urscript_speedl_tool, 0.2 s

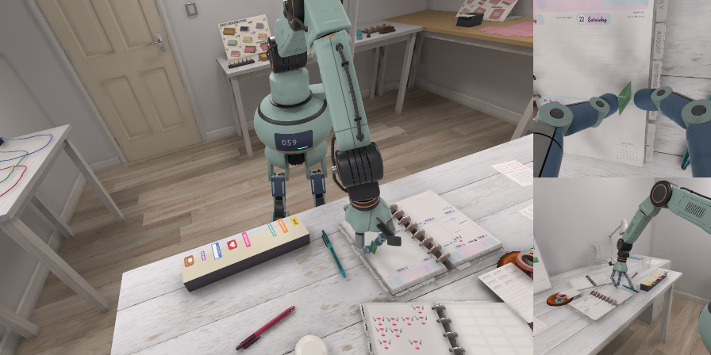R 183 549 400, 21 98 3, -95 20 22, 80, tips 0 -11 146, 18 10 146, -96 55 128. Base. Camera 1353, -9 62 78, 99 14 0

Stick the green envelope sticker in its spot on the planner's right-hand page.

speedl(in_tool([0.008, 0.016, 0.017, 0.15, 0.00, -0.01]), a=5)
rq_move(112)
set_thumb([0.000, 0.000, 0.000])
set_index([0.000, 0.000, 0.000])
set_middle([0.000, 0.000, 0.000])
set_base([0.000, 0.000, 0.00])
